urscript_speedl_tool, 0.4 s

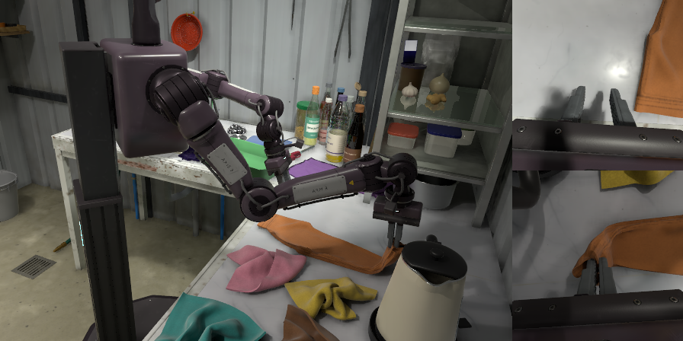R 387 586 858, 8 100 -4, -89 9 44, 4. L 133 608 1184, 34 93 -15, -39 -1 -92, 34. Camera 676, 2 42 91, 100 -5 0

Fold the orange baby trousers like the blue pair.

speedl(in_tool([-0.004, 0.086, -0.046, 0.22, -0.03, 0.03]), a=5) # right
rq_move(255) # right
speedl(in_tool([0.000, 0.000, 0.000, 0.00, 0.00, 0.00]), a=5) # left
rq_move(176) # left
